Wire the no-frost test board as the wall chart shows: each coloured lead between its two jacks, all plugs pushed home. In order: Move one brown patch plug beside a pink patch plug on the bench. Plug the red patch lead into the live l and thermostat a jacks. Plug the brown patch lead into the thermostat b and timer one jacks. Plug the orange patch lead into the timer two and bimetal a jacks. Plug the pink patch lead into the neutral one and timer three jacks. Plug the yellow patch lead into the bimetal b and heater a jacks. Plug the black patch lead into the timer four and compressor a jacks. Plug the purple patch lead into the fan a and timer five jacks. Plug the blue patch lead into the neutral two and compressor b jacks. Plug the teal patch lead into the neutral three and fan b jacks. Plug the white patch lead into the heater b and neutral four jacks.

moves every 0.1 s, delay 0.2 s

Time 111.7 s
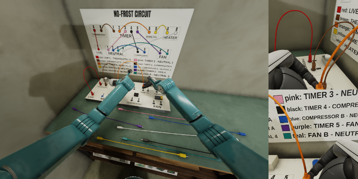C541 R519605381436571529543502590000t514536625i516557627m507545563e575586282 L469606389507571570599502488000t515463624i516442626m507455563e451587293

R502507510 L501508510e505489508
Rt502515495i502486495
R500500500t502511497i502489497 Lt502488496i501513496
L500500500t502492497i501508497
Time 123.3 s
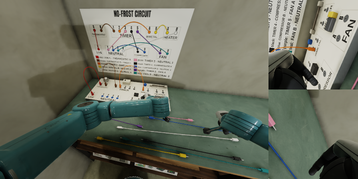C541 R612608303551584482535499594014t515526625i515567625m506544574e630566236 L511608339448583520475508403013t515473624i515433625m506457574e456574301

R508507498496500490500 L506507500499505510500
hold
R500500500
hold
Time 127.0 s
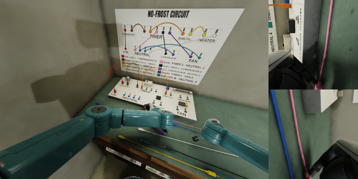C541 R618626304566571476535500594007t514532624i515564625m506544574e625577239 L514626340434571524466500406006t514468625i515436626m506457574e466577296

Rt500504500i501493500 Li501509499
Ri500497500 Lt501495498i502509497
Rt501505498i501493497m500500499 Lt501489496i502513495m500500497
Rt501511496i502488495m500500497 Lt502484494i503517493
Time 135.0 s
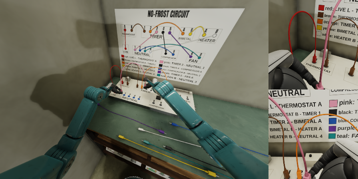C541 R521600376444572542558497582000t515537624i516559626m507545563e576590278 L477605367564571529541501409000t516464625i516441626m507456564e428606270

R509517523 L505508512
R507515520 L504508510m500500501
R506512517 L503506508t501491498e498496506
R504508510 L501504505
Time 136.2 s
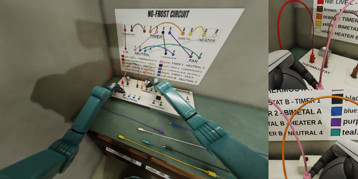C541 R527611390444571542558497582000t516537624i516559626m507545564e571585284 L479611374564571530542501409000t516464625i516441626m507456564e430603275

hold
R500502501 L500502500
R500505501 L500505500
R500506501 L500506500
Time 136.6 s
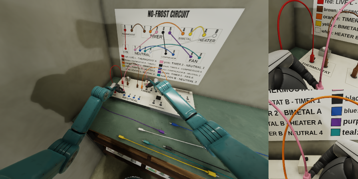C541 R527611390444571542558497582001t516536624i516559626m507545564e571585284 L479611374564571530542501409000t516464625i516441626m507456564e430603275

R500507500 L500506500
R500507500501500500500 L500507499501500501500
R500506500 L500507499502500501500
R500504500 L500505499
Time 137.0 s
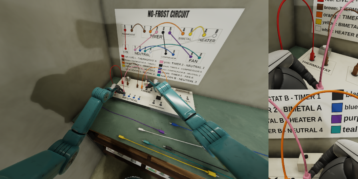C541 R527613390444571542558496582000t516536624i516559626m507545564e570585284 L479613374564571530542501409000t516464625i516441626m507456564e430604274

Rt500507498i501492498 Lt500491497i502510497
R500503500t500509497i501491497 Lt500489496i502511496m500500499
Rt500510497i501489497m500500499 Lt500488496i502513496
Rt500511496i502488495 Lt500486495i502514495
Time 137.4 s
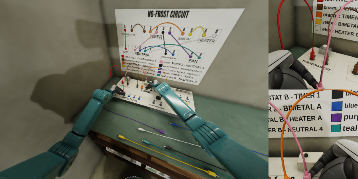C541 R527614391444571543558496582000t516537624i516559626m507545564e570586283 L479614374563571532542503409000t516463625i516441626m507456564e430605273

Rt501519493i504480492m499500500 L500502500500500500500t502479492i504522491
R500503499500500499500t503529486i506471485m500500501 L500503500501500501500t503469485i506532484
R500504499t502531485i505470484 L501504500t504468484i507533483
R501505499t503530485m500500499 L501505500501500501500
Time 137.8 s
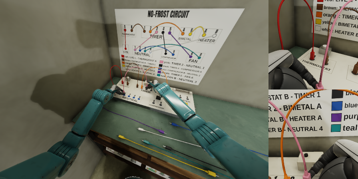C541 R527614391444571543558496582000t516537624i518558626m506545563e570586283 L479614374563570532542504409000t516463624i516442626m507456563e430605273

R500507500500500500500 L501507500
R500509500t503529486 L500509500t503469485
R500512500 L500511500
R500512500 L500512500
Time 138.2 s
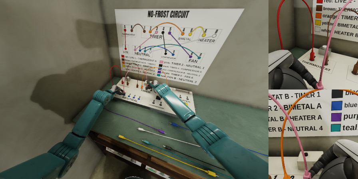C541 R527615390445571544557494582000t516538624i517558625m506545563e570587283 L479615374563570533542506409000t516462624i516442626m507456563e430605272

R501515500 L500515500
R501518500 L500517500
R500518500 L500518500
R500514500
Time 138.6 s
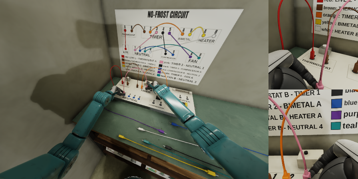C541 R527616391444570545557494582000t517538624i517558625m506545563e570587283 L479617374563570534542507409000t517462624i516442626m507456563e430606272

hold
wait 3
R500507500499500500500 L501507500499500500500
R500502500500500500500t501522490i503476489 L501502500t501476490i505526489
R500501500t500508497i501491497 L501501500500500500500t500492497i501509497
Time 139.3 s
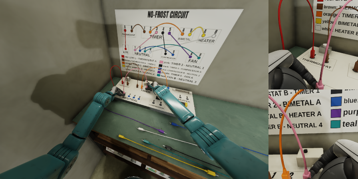C541 R527618391444570545557493582000t518538624i517558625m506545563e569588283 L479618375563569535542507409000t517462624i516442626m507456563e430606271

Rt500499500i499500500 Lt500501500i500499500
Rt500499500i499501500 Lt501501500
Rt500498500i499501500 Lt501502500i500499500
Rt500498500i500502500 Lt501502500i500499500
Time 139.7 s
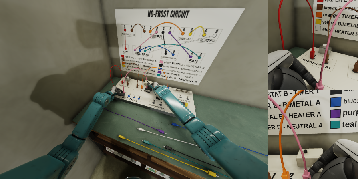C541 R527617390444569545557493582000t517537624i517560626m506545563e570588282 L479617374563569535542508409000t517463624i515440626m507456563e430606270

Rt500494500i500505499m500500502 Lt500506500i500496499m500500502
Rt499491500i500508499 Lt498509500i499492499m500501505
Ri499505500m500499507 Lm500501504
Rt498496500i499502500m500500506 Li500497500m499501507
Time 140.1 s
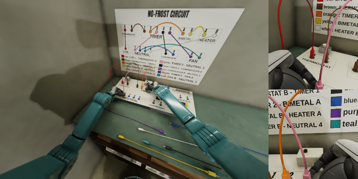C541 R527618390444570545557493582005t517534624i516562626m506545563e570588281 L479618373563569535542507409004t518466624i515438626m507456564e430606270

Rm500500506
Rm500500505 Lt499500500m499500505
R501499500m500499504 L499499500m500500502
R504494497 L496494498m500500502
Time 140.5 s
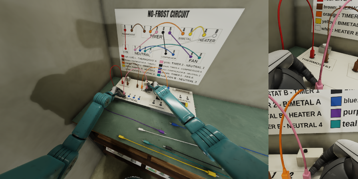C541 R527617390444570545557493582014t516527624i516567625m506544570e570588281 L479618373563569535542507409014t516473624i515432626m506457571e430606270

R507488494m500500502 L492488495m500499502
R507485491e516500496 L490485492499500500500
R505483488498500501500 L489483490498500500500
R501482485496500502500 L489482487495500499500
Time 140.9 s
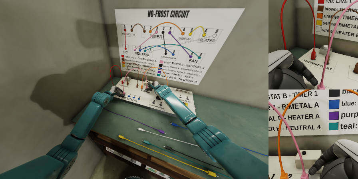C541 R528615389444570545557493582013t515527624i516567625m506543574e572589281 L478615373563569535542507409013t515473624i515433626m506457574e429606269

R497480481495500502500 L490481482494501499500
R494479477 L490479477495502499500
R491477472498500501500 L489477473497503500500e479498493
R489476468 L488476469499504500500
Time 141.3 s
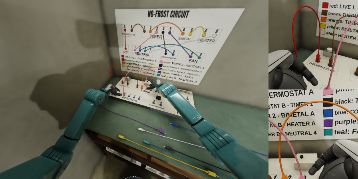C541 R529607383443570542558498582013t515527624i516567625m506544574e578589279 L473608367564570531542502409013t515473624i516433626m506456574e425605269

R488476469 L488477469500505500500
R491485479 L492485479
L497494492499502500500
hold
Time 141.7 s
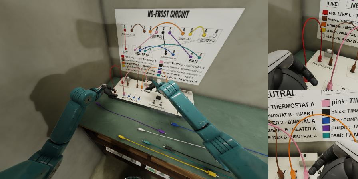C541 R525598370442570541558500581013t515527624i516567625m506544574e580591276 L469598355566571527537500407013t515473624i516433626m506456575e416605265

hold
hold
B497500498
B489499494
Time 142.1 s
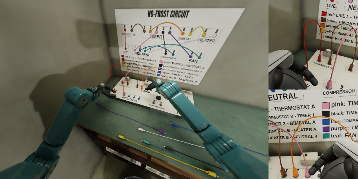C541 R524596368442571541558500582013t515527624i516567625m506544574e580592275 L468596352566571525536499407013t515473624i516433626m506456575e415604265

B477498488
B465497482
B454497476
B446497472
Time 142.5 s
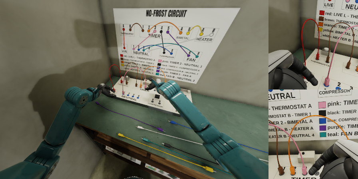C541 R524597368442571541558500582013t515527624i516567625m506544574e580592275 L468597352566571525536499407013t515473624i516433626m506456575e415604264

B440497469
B437497467
B436497466
B437497467
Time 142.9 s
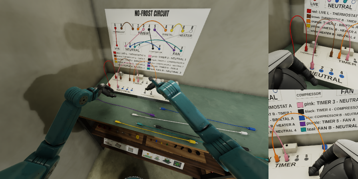C541 R524596368442571541558500582013t515527624i516567625m506544574e580592275 L468596353566571525536499407013t515473624i516433626m506456575e415604265

B441497469
B447497472
B456498476
B466498482
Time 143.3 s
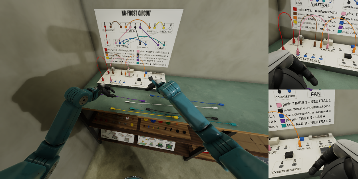C541 R524596368442570541558500582013t515527624i516567625m506544574e580592276 L468596353566571525536500407013t515473624i516433626m506456575e415604265

B477499488
B489499494
hold
hold
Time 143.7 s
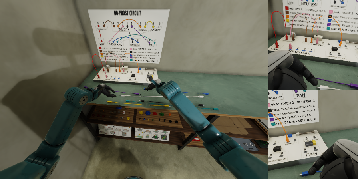C541 R524596368442570541558500582013t515527624i516567625m506544574e580592276 L468596353566571525536500407013t515473624i516433626m506456575e415604265

hold
hold
hold
hold
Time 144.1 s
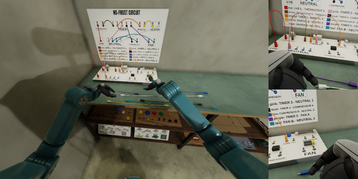C541 R524596368442571541558500582013t515527624i516567625m506544574e580592275 L468596352566571525536499407013t515473624i516433626m506456575e415604265

R507500497497498493500 L498500503499502507500
R515499493495496486500 L496499505498503514500
R519499493494495483500 L494499507498504518500
R518500493493495483500 L494500507498504519500
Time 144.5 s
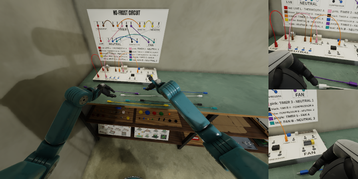C541 R525596368444573539557499582013t515527624i516567625m506544574e581591276 L468597353564573524535500406013t515473624i516433626m506456575e414603266

R516500493493496483500 L494501506497504519500
R515501492493495483500 L495501506497504518500
R516502493493495483500 L496502506497504518500
R516502493493495482500 L496502506498504518500
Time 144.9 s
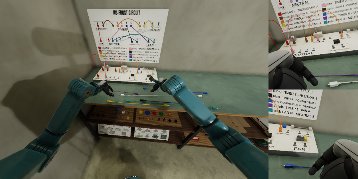C541 R533597364462588529551493586013t515527624i516567625m506544574e585586279 L464597355544588518529505404013t515473624i516433626m506456575e413598275

R514503494494495482500 L496503505498505518500
R513504494494495483500 L495503505498505518500
R514505494493496483500e504487507 L496504505497504518500
R514505494493496483500 L497505505497504518500
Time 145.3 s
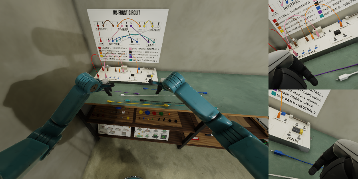C541 R540598361484597519542490590013t515527624i516567625m506544574e587581282 L462598358521597513521509403013t515473624i516433626m506456575e413592283

R512506495493496483500 L498506505498504518500
R510506495494495483500 L498507505498504518500
R510506495494495483500 L498507504498504518500
R510508495493495483500 L498508504498504518500
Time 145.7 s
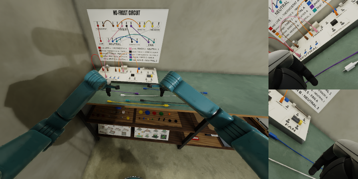C541 R547601358507599509534489594013t515527624i516567625m506544574e588576284 L459600359495600509513509401013t515473624i516433626m506456575e415588288

R509509495493495483500 L498509504498504518500
R508509496494495483500 L498509503497504518500
R508510496494496483500 L499509503497505518500
R507511496493496483500 L499511503498505518500
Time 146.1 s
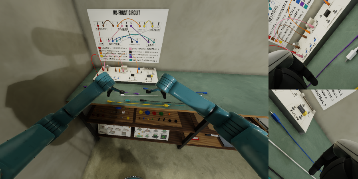C541 R552603356531595501524491597013t515527624i516567625m506544574e587574286 L457604361470595507505508400013t515473624i516433626m506456575e418585292

R506512497493495482500 L499512503498504518500
R504512497494495483500 L499512502498504518500
R504512498494495483500 L500512502498504518500e509495506
R503512498494496484500 L500512501498504517500
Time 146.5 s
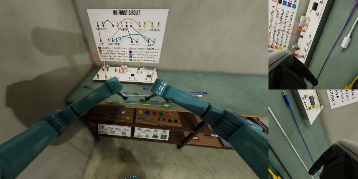C541 R556608354553584496516495599013t515527624i516567625m506544574e584573288 L456608362447584506497505400013t515473624i516433626m506456575e422583295

R502507499496497490500 L500507501498503510500
L500503500499501504500
R500500500500500499500
hold
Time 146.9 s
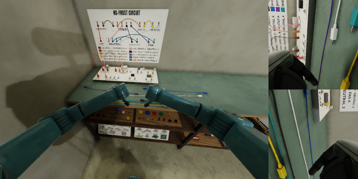C541 R558611353570571493510500600013t515527624i516567625m506544574e580573289 L455612363430571507491500400013t515473624i516433626m506456575e425582297

hold
hold
hold
L499501500
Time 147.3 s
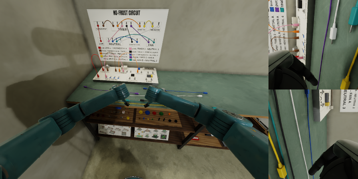C541 R558611353571570493510500600013t515527624i516567625m506544574e580573289 L455611363429570507491500400013t515473624i516433626m506456575e425582297

hold
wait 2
R499513501e498502500 L500513500t500498500i500503499
R497525501500499501500t500504499i500496499m500500499 L500525500500499500500t500494499i500507498m500500498
R497529501t500501500i500499500m499500500 L500529500t500499500i500502500m500500499
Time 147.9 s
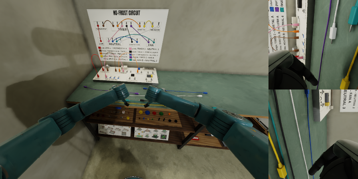C541 R558611353571570493510500600013t515527624i516567625m506544574e580573289 L455612363429571507491500400013t515473624i516433626m506456575e425582297

R498525501m499500500 L500525500t500496499i500505499m500500499
R499521501t500505499i500495499m500500498 L501521499t500501501i500499501m500500501
R499517500t500499501i499500501m501500500 L501517500t500497499i500502499
R500510500t500501500i500498500 L500510500t500502501i500498501
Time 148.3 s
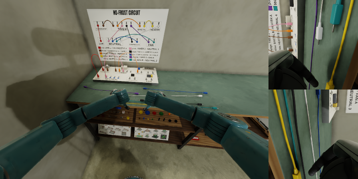C541 R557622354570571494509500600011t515529624i516566625m506544574e578576288 L455622363429570506492500400008t515470624i516437625m506456573e427585294

Rt501506499i501494499m500500499
Rt500501500i500499500m500500501 Li499498501
Rt500500501 Lt501498500i500501500
Rt499501501i500497500 Lt500495500i500504500
